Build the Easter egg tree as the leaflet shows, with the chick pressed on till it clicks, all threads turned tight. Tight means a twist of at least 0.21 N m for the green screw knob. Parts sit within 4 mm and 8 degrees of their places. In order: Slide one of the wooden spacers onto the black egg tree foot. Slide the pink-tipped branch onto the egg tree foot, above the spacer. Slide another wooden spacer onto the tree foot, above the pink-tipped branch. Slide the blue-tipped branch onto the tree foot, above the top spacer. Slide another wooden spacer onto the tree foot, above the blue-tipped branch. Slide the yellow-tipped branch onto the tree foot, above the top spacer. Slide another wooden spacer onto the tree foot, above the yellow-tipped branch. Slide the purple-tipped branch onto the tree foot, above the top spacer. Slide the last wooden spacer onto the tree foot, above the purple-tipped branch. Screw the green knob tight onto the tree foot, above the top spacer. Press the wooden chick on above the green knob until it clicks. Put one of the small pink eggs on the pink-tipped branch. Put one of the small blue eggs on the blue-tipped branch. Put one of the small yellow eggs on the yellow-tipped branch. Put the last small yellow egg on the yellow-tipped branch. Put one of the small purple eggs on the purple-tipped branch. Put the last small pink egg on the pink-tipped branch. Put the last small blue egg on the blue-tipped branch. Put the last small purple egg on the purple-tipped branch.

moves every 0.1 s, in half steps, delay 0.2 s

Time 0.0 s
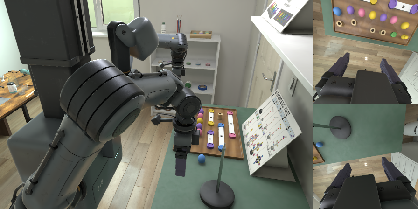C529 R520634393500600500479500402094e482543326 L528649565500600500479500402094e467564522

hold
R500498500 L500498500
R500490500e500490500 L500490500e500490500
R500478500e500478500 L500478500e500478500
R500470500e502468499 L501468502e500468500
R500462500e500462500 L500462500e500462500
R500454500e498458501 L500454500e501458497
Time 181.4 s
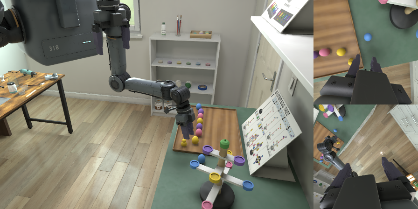C529 R463559451500600500424500435094e392468421 L537676485521597487446500416034e450625540

L488524552501470504500
L489520545503476503500
L492516535501482502500
L494510524501488502500
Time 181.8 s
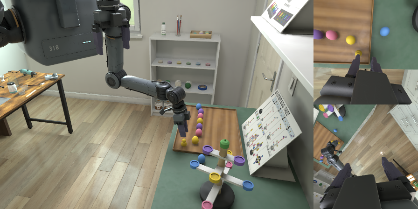C529 R463559451500600500424500435094e392468421 L534682500521598493471500404034e444623548

L495506515501494502500
hold
L501500502500498500500
hold
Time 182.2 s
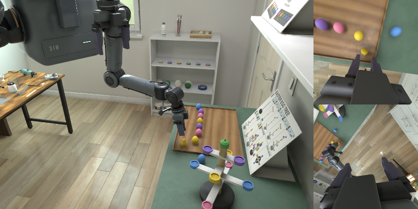C529 R463559451500600500424500435094e392468421 L532684504520598495479500402034e442623549

L500500500
L500502500
L502510499
L504520500
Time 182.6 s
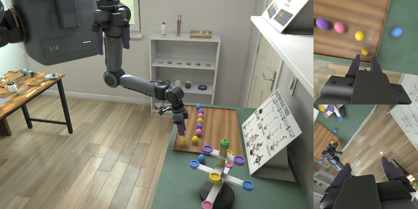C529 R463559451500600500424500435094e392468421 L532684504520598496480500402034e442623549

L508534499
L510548498
L508550499
L506542500
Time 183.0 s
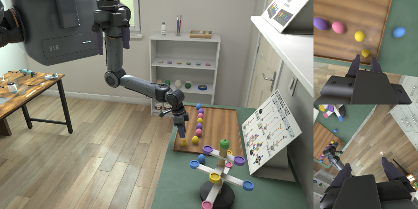C529 R463559451500600500424500435094e392468421 L534691504520598496479500402034e445623549

L506530498
L504518499
L500508500
hold
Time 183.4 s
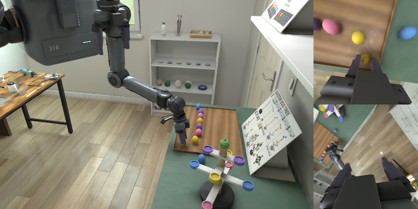C529 R463559451500600500424500435094e392468421 L535699504520598496479500402034e448623549

hold
L501500502500500500473
hold
L500502500
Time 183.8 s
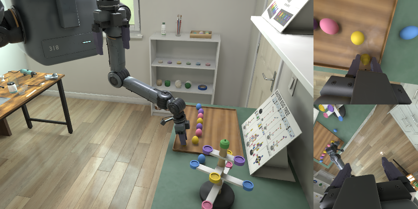C529 R463559451500600500424500435094e392468421 L535700504520598496479500402034e448623549

hold
hold
hold
hold
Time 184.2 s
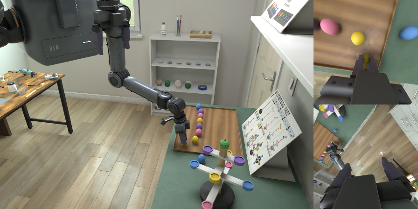C529 R463559451500600500424500435094e392468421 L535700504520598496479500402019e448623549

hold
L500492500
L499478498
L500458496
L505442490
L511434472500504500500
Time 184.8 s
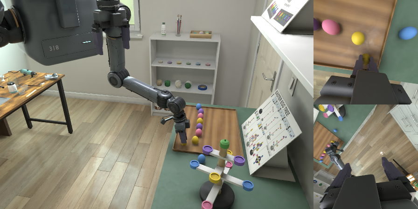C529 R463559451500600500424500435094e392468421 L535697504520598496479500402019e447623549

L516434453500506500500
L520434435500508500500
L525434424500510500500
L527434419500510500500
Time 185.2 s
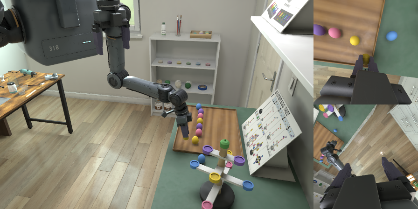C529 R463559451500600500424500435094e392468421 L538682496520598495476500403019e450624544

L527434419500510500500
L527434419500510500500
L526434417501510502500
L527434419500510500500
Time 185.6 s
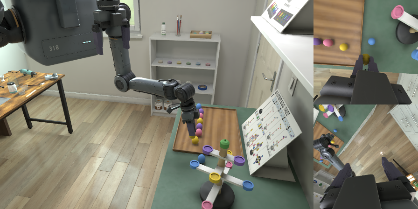C529 R463559451500600500424500435094e392468421 L544667478520598493469500405019e462625534

L525436420500510500500
L525436420500510500500
L526434417500510500500
L527434419500510500500
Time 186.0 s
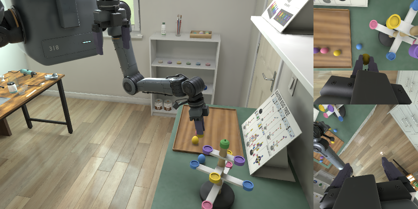C529 R463559451500600500424500435094e392468421 L549652460519598492461500408019e475621521

L525434420498510501500
L525434420498510501500
L525436420500510500500
L525440424499508498500
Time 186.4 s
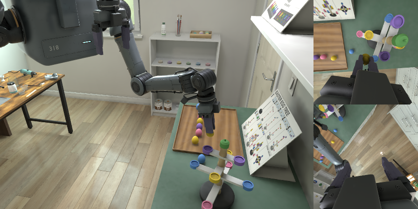C529 R463559451500600500424500435094e392468421 L555637442518598490454500411019e486613505

L522448429499508498500
L517464444500508500500
L513478461
L507492478
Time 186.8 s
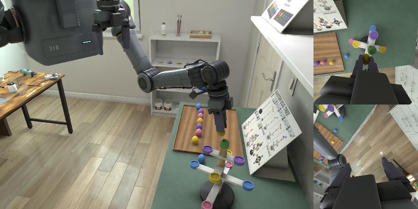C529 R463559451500600500424500435094e392468421 L560625426518598490449500414019e495603494

L504500488499502498500
hold
hold
hold
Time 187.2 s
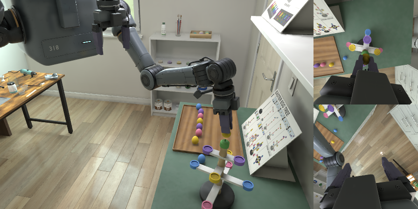C529 R463559451500600500424500435094e392468421 L562624421518598489447500415019e496601492

hold
L500502500
L500506500
L499512503
L499516503
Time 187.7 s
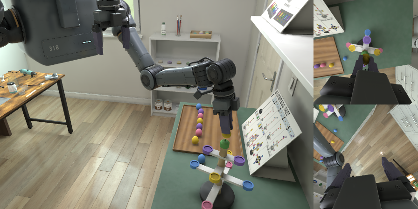C529 R463559451500600500424500435094e392468421 L562624421518598489447500415019e496601492

L498516501
L500516500
L501516502
L500516500
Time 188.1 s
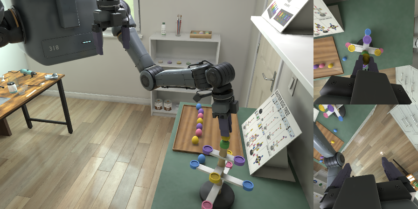C529 R463559451500600500424500435094e392468421 L561627421518598489447500415019e496602493

L500514500
L500520500
L498522501
L498524501
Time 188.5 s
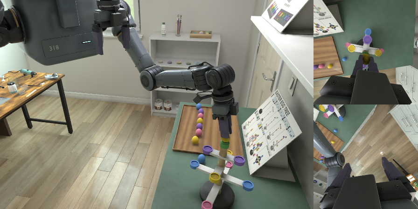C529 R463559451500600500424500435094e392468421 L562628422518598489447500415019e495602493

hold
L498522501501500502500
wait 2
L498520501
L498518501
L498512501
L498504501
L500500500
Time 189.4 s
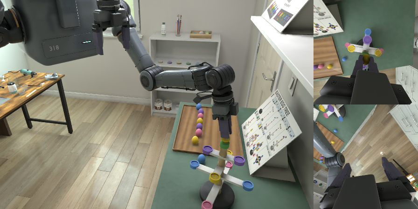C529 R463559451500600500424500435094e392468421 L562629422518598489447500415019e495602493

L500498500
L500496500
hold
hold
L500498500500500500517
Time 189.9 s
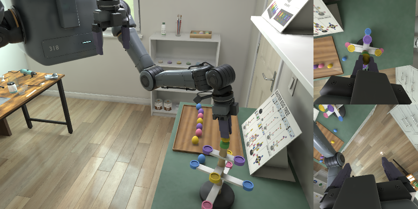C529 R463559451500600500424500435094e392468421 L562629422517598489447500415019e496602493

hold
L500500500
hold
hold
hold
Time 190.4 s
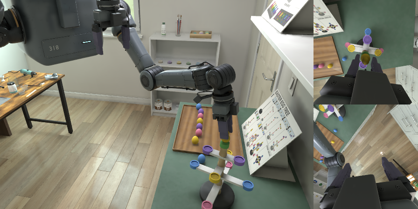C529 R463559451500600500424500435094e392468421 L562629422517598489447500415036e496602493

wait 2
L498490501
L495480504
L495468510
L494464519499496498514
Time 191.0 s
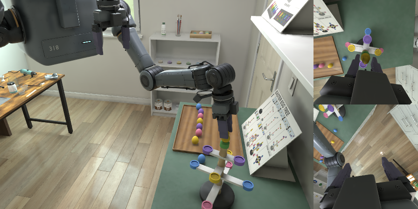C529 R463559451500600500424500435094e392468421 L561626422517598489447500415036e495602493

L499480537499490498500
L504504556499484496500
L512528577498478494500
L514544589498474494500
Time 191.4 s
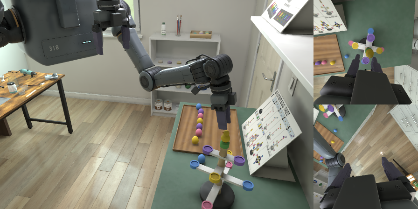C529 R463559451500600500424500435094e392468421 L561622430520597489453500412036e494605497

L515550595498472494500
L515552595498474494500
L515552595498476494500
L515550595498478494500
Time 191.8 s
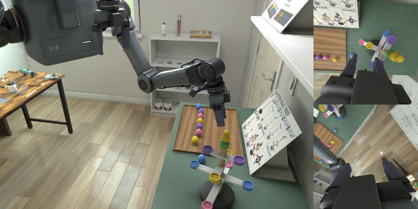C529 R463559451500600500424500435094e392468421 L564633451526596492472500404050e490614513

L513548596500480496500
L511548596500482496500
L511548596500484494500
L509548597500484496500
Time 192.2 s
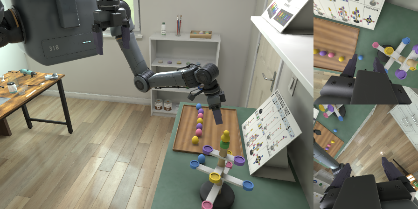C529 R463559451500600500424500435094e392468421 L567644472531595496487500401050e483620528

L509548597500482496500
L507548598500482494500
L503546599501482491500
L502546600501480491500
